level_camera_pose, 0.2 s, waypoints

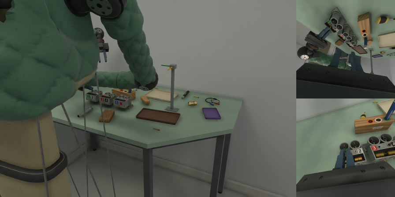R -390 557 1456, 37 62 69, 88 0 -47, 6. L -317 398 1576, 21 75 -62, 95 0 31, 30. Base. Camera 658, -1 40 92, 100 1 0
R402639614537562569588500453006 L421600644521575438595500531030 B500500500

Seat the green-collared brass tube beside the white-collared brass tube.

R402640614537562569588500453004 L421600644520576439595500532030
